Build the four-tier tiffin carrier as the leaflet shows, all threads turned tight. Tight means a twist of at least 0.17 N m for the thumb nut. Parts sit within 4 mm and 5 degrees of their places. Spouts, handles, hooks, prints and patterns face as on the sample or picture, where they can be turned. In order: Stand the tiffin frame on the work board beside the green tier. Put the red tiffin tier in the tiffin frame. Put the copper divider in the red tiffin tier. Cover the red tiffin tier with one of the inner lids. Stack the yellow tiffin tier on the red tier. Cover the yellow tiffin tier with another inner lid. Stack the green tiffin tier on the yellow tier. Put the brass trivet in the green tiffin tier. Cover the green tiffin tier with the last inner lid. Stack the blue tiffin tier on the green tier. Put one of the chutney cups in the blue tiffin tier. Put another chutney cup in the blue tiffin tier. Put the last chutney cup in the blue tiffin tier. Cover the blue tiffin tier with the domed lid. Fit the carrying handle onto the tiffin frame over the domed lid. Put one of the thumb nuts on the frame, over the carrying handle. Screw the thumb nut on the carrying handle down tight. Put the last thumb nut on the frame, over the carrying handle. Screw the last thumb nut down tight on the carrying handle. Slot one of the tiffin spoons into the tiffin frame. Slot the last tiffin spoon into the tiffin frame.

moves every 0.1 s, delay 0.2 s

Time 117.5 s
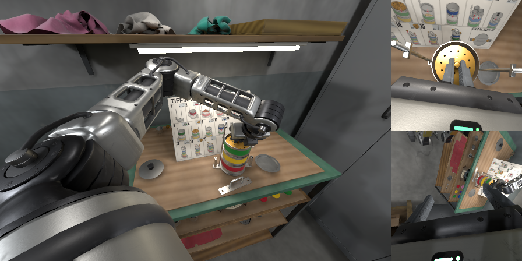C535 R577522210475585546434450556110e591526133 L544583349498582557600500503011e479521344 E549535

L500505499
L500501499
hold
hold
L500500500
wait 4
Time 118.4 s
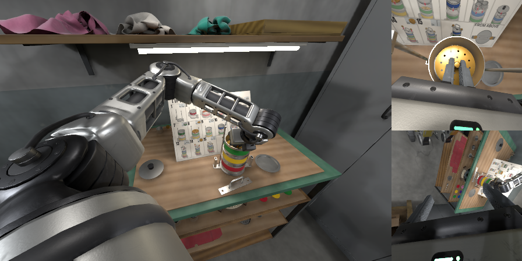C535 R577522210475585546434450556110e591527133 L544587349498582557600500503011e480523344 E549535

hold
hold
hold
L500500500500500500510
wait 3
L500498500
L500492500499500500500
L501484499498501500500
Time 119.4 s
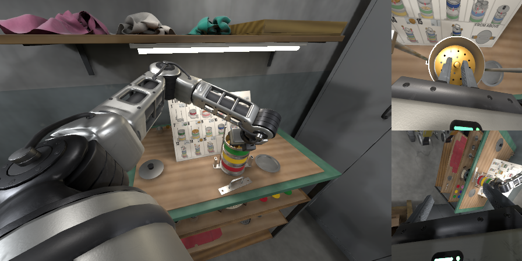C535 R577522210475585546434450556110e591527133 L544587349498582557600500503021e480523344 E549535

L501476499
L503473498499503500500
L509478494497508500500
L514484490495512500504
L517488489493514501500
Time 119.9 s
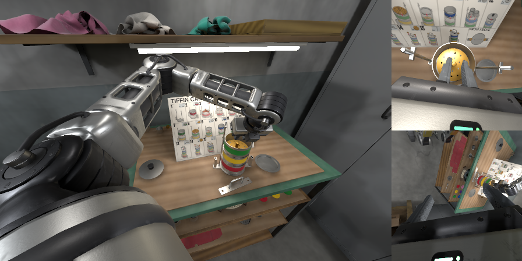C535 R577522210475585546434450556110e591527133 L545576348501583555600500499021e478519344 E549535

L519490488493516501500
L519492488493516501500
L519493489493516501500
L519495490493516502500
L518497490494516503500e508497498
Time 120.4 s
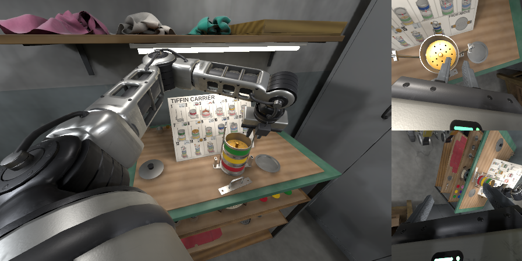C535 R577522210475585546434450556110e591527133 L555570342513590542596500471025e479517343 E549535

L518500491494516503500e511497497
L518502492494516503500
L518505494494516504500
L518507495494517504500
L517511495494517504500
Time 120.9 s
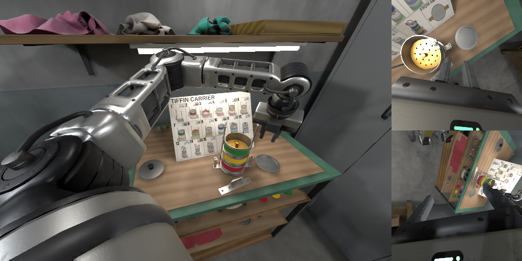C535 R577522210475585546434450556110e591527133 L565570337518595526582500443025e485516342 E549535

L517514497495516505500
L518518499496516505500
L518521500496516505500
L518526502496516506500
L518530504496516506500
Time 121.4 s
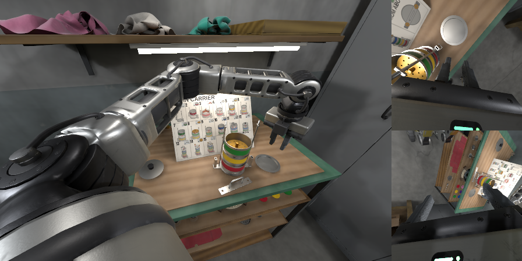C535 R577522210475585546434450556110e591527133 L575578335514598510560500420025e494521339 E549535

L517533505497516506500
L517533506498516506500
L515529505498515505500
L513524504499512504500
L509517504500508503500
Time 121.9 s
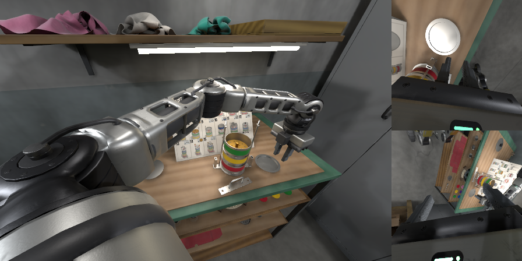C535 R577522210475585546434450556110e591527133 L585595337504600501533500406025e510531332 E549535

L505510503500505502500
L503504501
L501501500
L500500500500500500500
hold
